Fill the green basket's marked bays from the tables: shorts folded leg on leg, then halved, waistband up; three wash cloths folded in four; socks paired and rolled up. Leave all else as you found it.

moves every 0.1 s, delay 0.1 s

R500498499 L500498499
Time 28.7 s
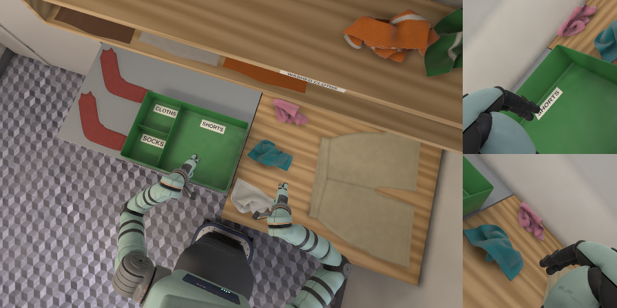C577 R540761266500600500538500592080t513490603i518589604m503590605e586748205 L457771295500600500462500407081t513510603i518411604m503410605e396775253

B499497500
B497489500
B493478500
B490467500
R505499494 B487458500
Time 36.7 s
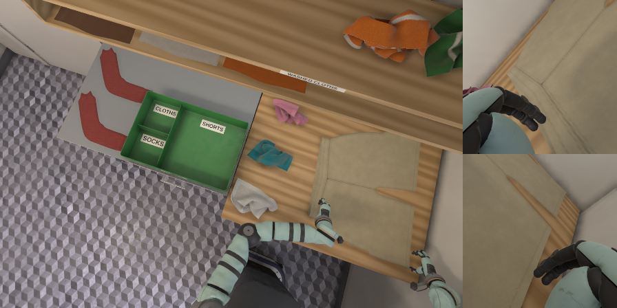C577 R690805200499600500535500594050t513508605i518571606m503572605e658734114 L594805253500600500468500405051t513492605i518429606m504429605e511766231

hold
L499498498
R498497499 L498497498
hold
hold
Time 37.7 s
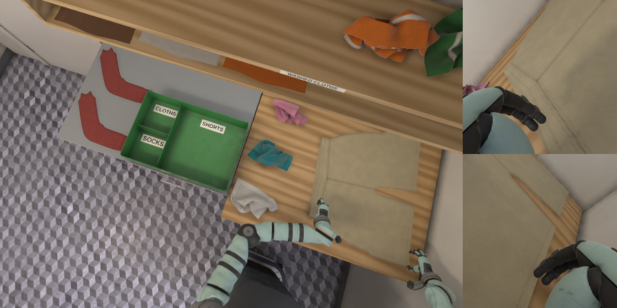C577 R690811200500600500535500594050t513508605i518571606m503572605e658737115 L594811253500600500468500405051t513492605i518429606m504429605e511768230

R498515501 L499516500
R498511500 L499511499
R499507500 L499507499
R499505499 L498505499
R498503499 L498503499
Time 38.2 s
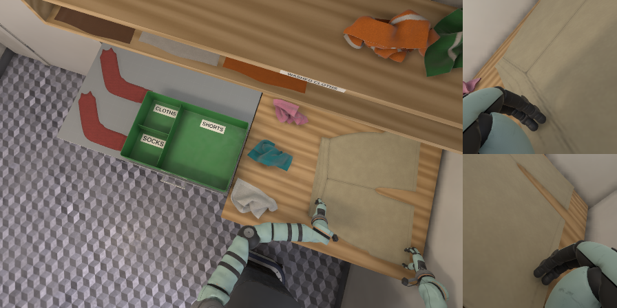C577 R690818201500600501535499594050t513508605i518571606m503572605e659742117 L594818254500600500468500405051t513492605i518429606m504429605e511772228

R498501500e500500504 L499501499
hold
hold
hold
R499500499 L499500500
R499501499 L499502500
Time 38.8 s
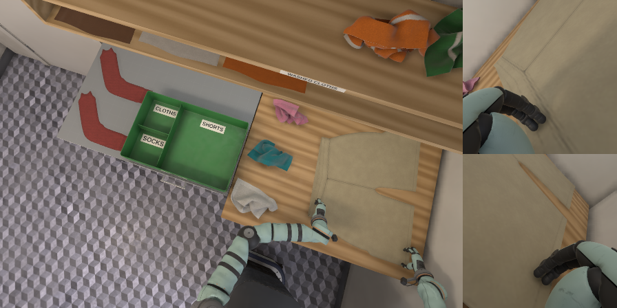C577 R690820201500600501535499594050t513508605i518571606m503571605e659742118 L594819253500600500468500405051t513492605i518429606m504428605e511772228

L498501499
Li500499499
R499500500m500499500 Lm500501500
Ri500501500
Rt500503500i500498500m500497500 Lt500497500i500503500m500503500
Rt500505500i500496500m500495500 Lt500495500i500506501m500505500
Ri500496500 Li500506501
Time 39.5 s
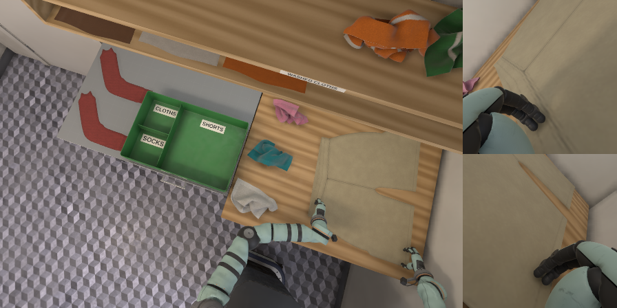C577 R690820201500600501535499594050t513508605i518570606m503571605e659742118 L594820253500600501468501405051t513492605i518429605m504428605e511772227

Rt500505500i500496500m500495500 Lt500495500m500505500
Rt500504500i500495500m500495500 Lt500496500i500505500m500505500
Rt500504500i500495500m500495500 Lt500496500i500505500
Rt500504500i500494500m500495500 Lt500496500i500505500m500505500
Rt500504500i500494500m500495500 Lt500496500i500506500m500505500
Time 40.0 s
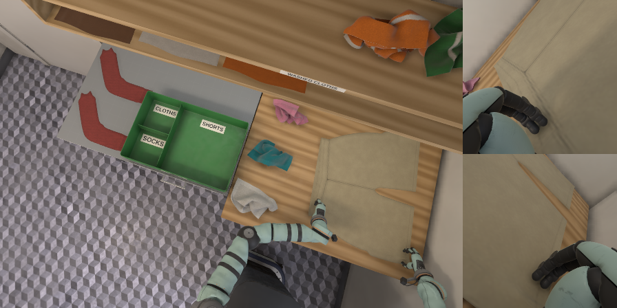C577 R690820201500600501534499594039t513513605i518565606m504565605e659742118 L594820254500600501468501405040t513487605i518434606m504434605e511772228

Rt500504500i500494500m500495500 Lt500496500i500506500
Rt499504500i500493500m500495500 Lt500496500i500506500m500505500
Rt499505500i500493500m500495500 Lt500495499i500507499m500505500
Rt499505500i500492499m500495500 Li500507499m500505500
Rt500505500i500492499m500495500 Lt500495500i500507500m500505500
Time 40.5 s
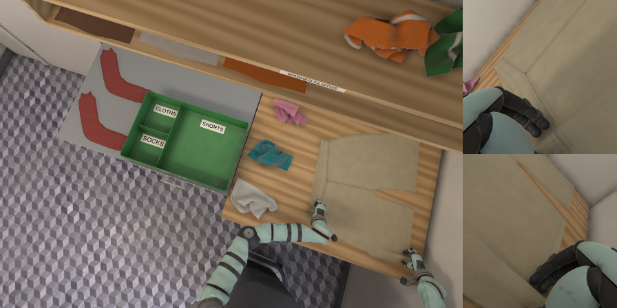C577 R690820201500600501534499594027t513518605i518558606m504559605e659742118 L594820254500600501468501405029t513482605i518440606m504440605e511772228

Rt500506499i500492499m500495500 Lm500505500
Rt500506500m500495500 Li500506500m500505500
Ri500494500m500495500 Lt499495500i500508499m500505500
Rt500505500i500494500m500495500 Li500508499m500505500
Rt500507499i500493499m500495500 Lt499495500i500507499m500505500
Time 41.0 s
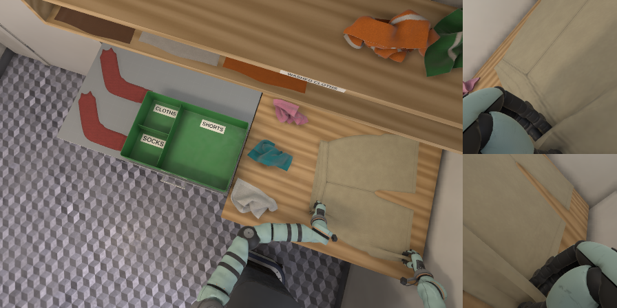C577 R690820201500600501535499594014t513524605i518550606m504551605e659742118 L594819254500600501468501405018t513477605i518447606m504447605e511772228

Rt500507499i500492499m500495500 Lt500495500i500507500m500505500
Ri499496499m500495500 Lt500494500i499507500m500505500
Rt500502499m500494499 Lt500494500i499508499m500505500
Ri499498498m500494499 Lt499493499i500504498m500506499
Rm500494499 Lt499496499m500506499
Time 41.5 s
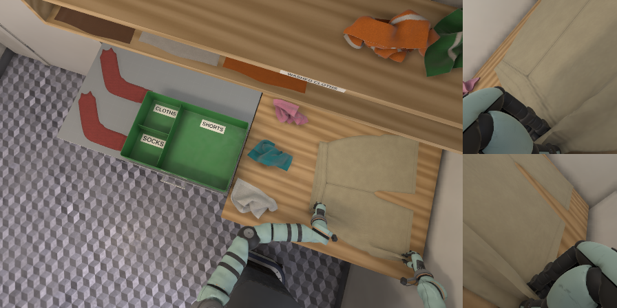C577 R690820201500600501535499594006t512527605i518547607m504546606e659742118 L594819254500600501468501405007t513473605i518453607m504452606e511772228

Ri500500499m500494499 Lt500489497i499508497m500504498
Rt501510498i500491497m500498499 Lt501477491i498515493m500507496
Rt503522493i499483493m500495496 Lt503467484i497521489m500510494
Rt504532486i497478489m501491494 Lt504464482i497522488m500511494
Rt505532485i497480489
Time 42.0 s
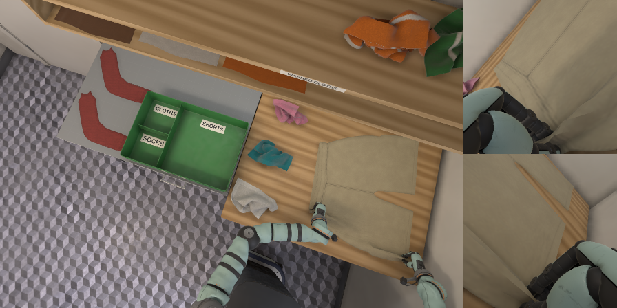C577 R690820201500600501534499594001t512527605i517540605m503541605e659742118 L594820253500600500468500405002t514472605i519458605m503455605e511772228

hold
Rt505532485m502490495 Lm503508496
Rt505533485i496480488
hold
Rt505533484m499489494 Lm501509495
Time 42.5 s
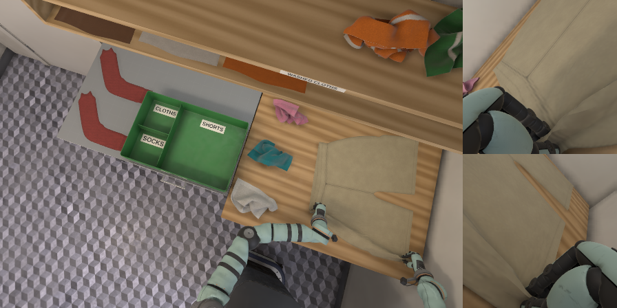C577 R690820201500600501535499594000t512528605i518539605m505542605e659742118 L594819253500600500468500405002t513471605i518457606m503456605e511772227

hold
R498499498m499488494 L497500499
R495496495 L495497497500500500500
R492492491 L492494493500501500500e493500505
R490488489500501500500 L490492491e492499506
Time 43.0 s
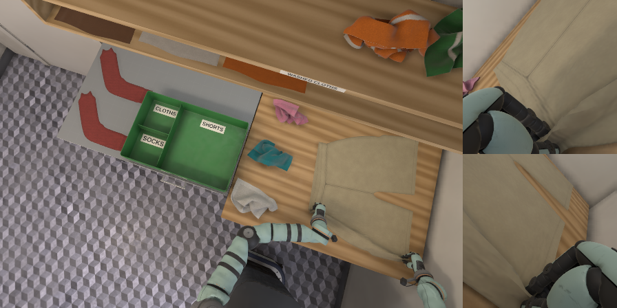C577 R689819200500600501535499594000t512528605i518539605m503542606e659741117 L594819253500600500468500405001t513470605i518456606m502456605e510773228

R489487488m502488493 L489490491500501500500
R489487488500501500500 L490489490500502500500
R489487488500501500500 L490489490
R489487489500501500500 L490490490500501500500
R489487489500501500500 L491491491500501500500
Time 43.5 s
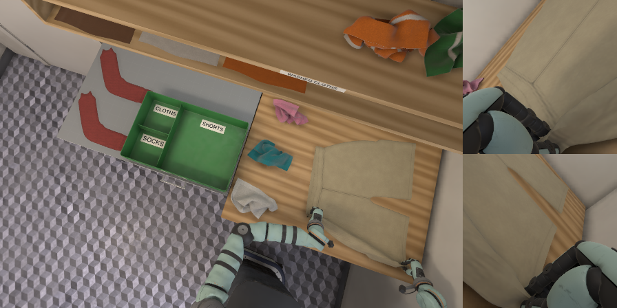C577 R684813194501600501536499593000t512528605i518539605m503542606e657733111 L589815248500600500465501406001t513470605i518456606m502457605e505773231

R490488490 L491492491500501500500
R492491491 L492492493500501500500
R495495495 L495495496
hold
R499498500500501500500
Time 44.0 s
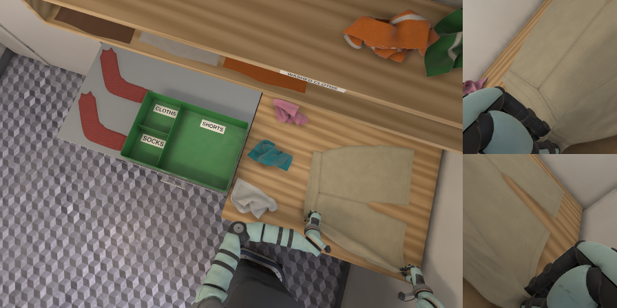C577 R680809190501600501537499593000t512528605i518539605m504542606e655727107 L585811244501600501464501407001t513470605i518456606m502457605e502774232

R499498499
hold
R498498499
hold
R498498499 L498498499
R493495493 L494497494500501500500
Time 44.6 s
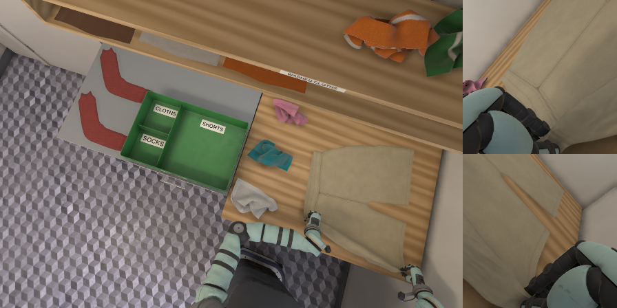C577 R680809190501600501538499593000t512528605i518539605m504542606e655726107 L585811244500600501464501407001t513470605i518456606m502457605e502774232

R486492485500501500500 L489495489500502500500
R482489480500502500500 L485493485500502500500
R481489479500502500500 L484493484
R480489478500503500500 L484494483500502501500
R479489477 L483494483499503501500
